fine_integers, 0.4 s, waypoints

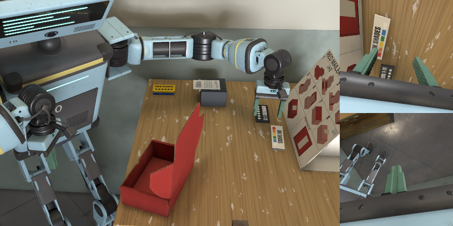R 343 -148 198, 2 -1 -100, 68 -74 2, 0. L 508 597 122, -1 -3 -100, -73 -69 3, 75. Base. Camera 1158 -383 917, -64 51 -58, 63 77 -1
34306,-14844,19812,29164,11346,229,0,50753,59679,12238,28592,-12304,-40,7516,0,0,0

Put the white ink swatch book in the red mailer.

34313,-14849,19784,29166,11348,214,272,52824,65456,7180,28502,-13027,-187,7516,-4,-2,0
